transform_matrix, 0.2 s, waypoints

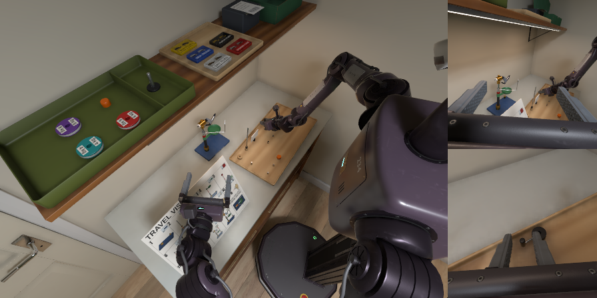R 456 -527 38, 62 -48 -62, -61 -79 0, 32. L 480 110 421, 28 -96 -8, -96 -28 3, 110. Base. Camera 297 355 988, 26 -52 -81, -92 -39 -5
right matrix: 0.485 -0.615 0.622 0.456 -0.380 -0.789 -0.483 -0.527 0.788 -0.003 -0.616 0.038; gripper: 0.032
left matrix: 0.048 -0.959 0.281 0.480 -0.068 -0.283 -0.957 0.110 0.996 0.027 -0.079 0.421; gripper: 0.110
base: 0.000 0.000 0.000

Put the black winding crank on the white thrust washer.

right matrix: 0.486 -0.615 0.621 0.459 -0.381 -0.789 -0.483 -0.530 0.787 -0.002 -0.617 0.033
left matrix: 0.048 -0.959 0.280 0.480 -0.068 -0.283 -0.957 0.110 0.997 0.027 -0.079 0.421
